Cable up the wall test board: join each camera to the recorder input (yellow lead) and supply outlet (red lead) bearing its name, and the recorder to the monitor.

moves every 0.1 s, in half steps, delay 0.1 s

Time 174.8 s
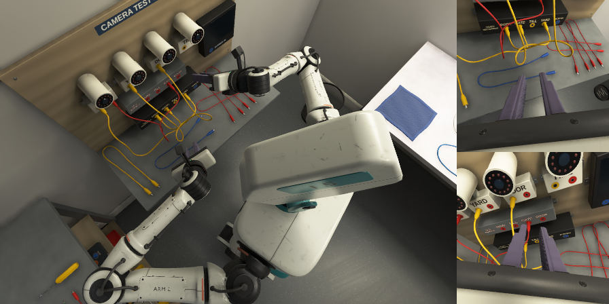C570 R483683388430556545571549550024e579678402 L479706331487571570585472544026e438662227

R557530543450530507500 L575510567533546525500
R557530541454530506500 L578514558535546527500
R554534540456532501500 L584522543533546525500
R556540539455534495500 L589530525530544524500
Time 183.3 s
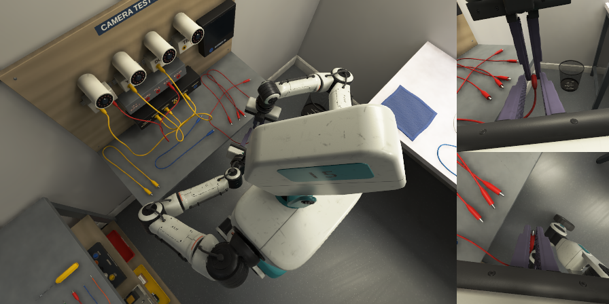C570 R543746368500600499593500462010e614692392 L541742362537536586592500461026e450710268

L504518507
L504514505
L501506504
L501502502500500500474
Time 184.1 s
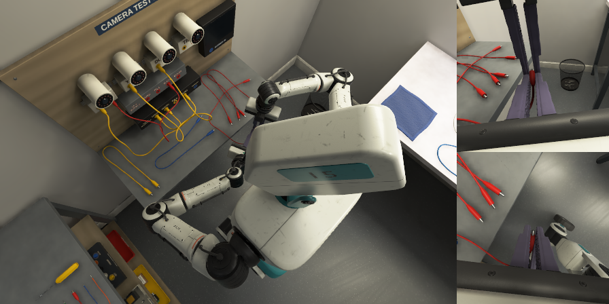C570 R543746368500600499593500462010e614692392 L542745364537536586592500461011e452713269

hold
hold
hold
R500500500500500500516
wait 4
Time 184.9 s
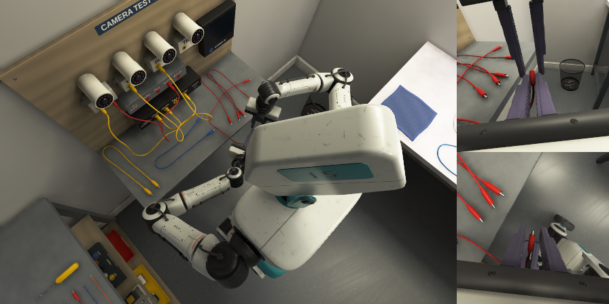C570 R543746368500600499593500462026e614692392 L542745364537536586592500461010e452713269

hold
R505494509
R513486527
R506482540500492500500
R490486543500480500500
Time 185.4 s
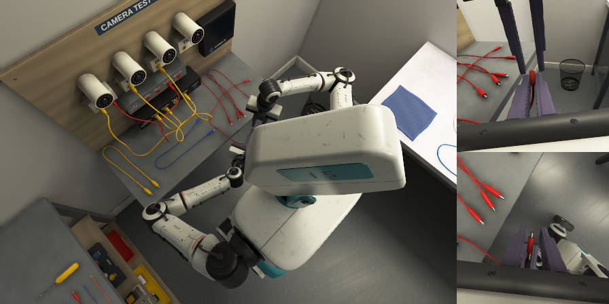C570 R545744371500600499593500462026e616691391 L542745364537536586592500461010e452713269

R466494540500464500500
R442504535500448500500
R429510528502442499500
R428516524502442501500
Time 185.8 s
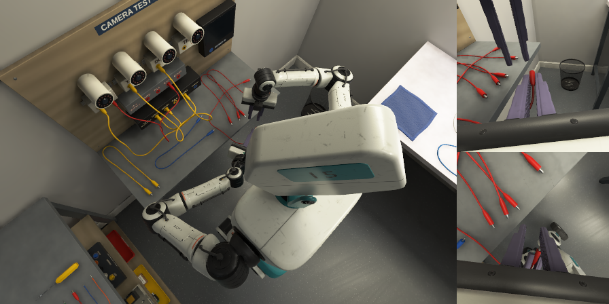C570 R538743380500600499599500487026e610691393 L542745364536536586592500461010e452713269

R443522520501454502500
R468534512501474502500
R487532506501490502500
hold
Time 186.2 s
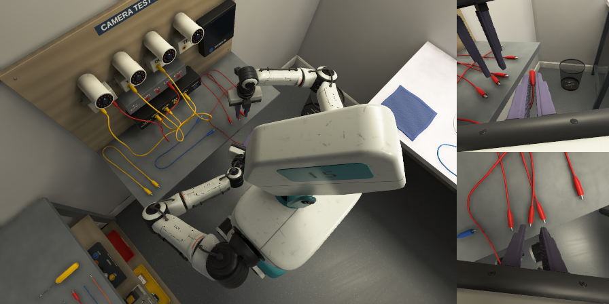C570 R526748384501600499598500520026e599694393 L542745364537536586592500461010e452713269

hold
R500500500
hold
R499506498500498500500
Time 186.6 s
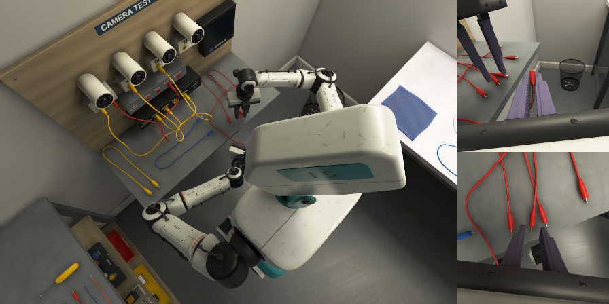C570 R526750384500600499598500521026e600695393 L542745364537536586592500461010e452713269

R496518495500496500500
R496524493500496500500
R497524497
R499524498
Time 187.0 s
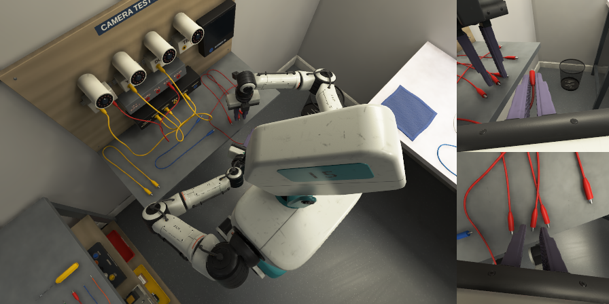C570 R525753383500600499597500523026e599696393 L542745364537536586592500461010e452713269

R500522500
R500514500
hold
R500500500500500500474
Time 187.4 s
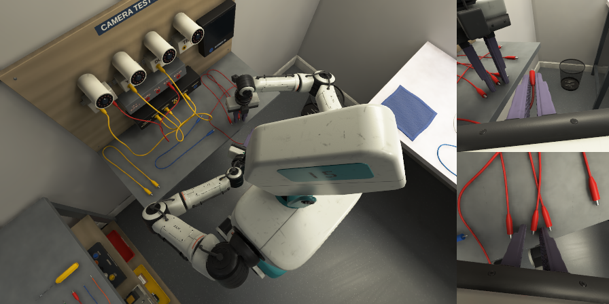C570 R525757383500600499597500523026e599698392 L542745364537536586592500461010e452713269

hold
R500500500
hold
hold
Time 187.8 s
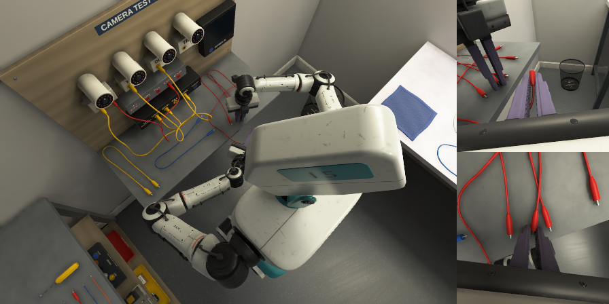C570 R525757383500600499597500523011e599698392 L542745364537536586592500461010e452713269

hold
R502492501500498500500
R504476505500494500500
R514472517500484500500
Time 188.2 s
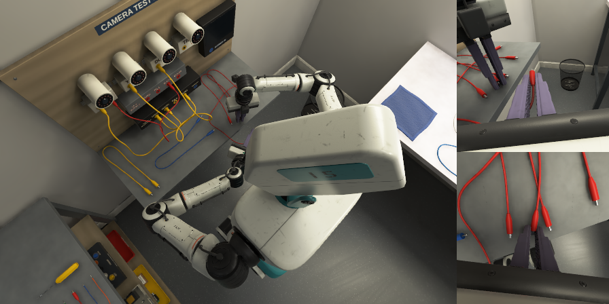C570 R526756383500600499597500525010e600697392 L542745364537536586592500461010e452713269

R526482532500468500500
R536492543500454500500
R539500551500448500500
R536506548500452500500
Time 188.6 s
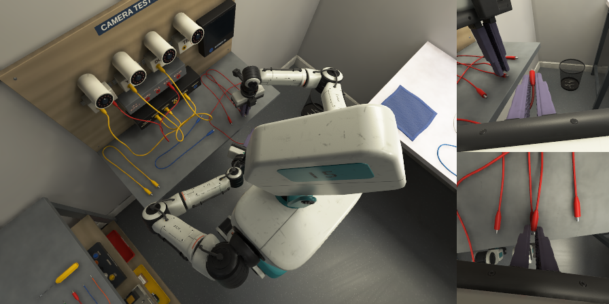C570 R532753391500600499587500549010e605694393 L542745364537536586592500461010e452713269

R529510539500460500500
R519516528502472501500
R510522514502486501500
R506518505500494500516
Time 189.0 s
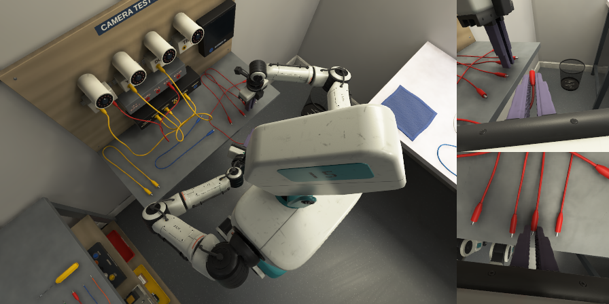C570 R537755398500600500571500570010e611692392 L542745364537536586592500461010e452713269

R501508502
hold
hold
hold
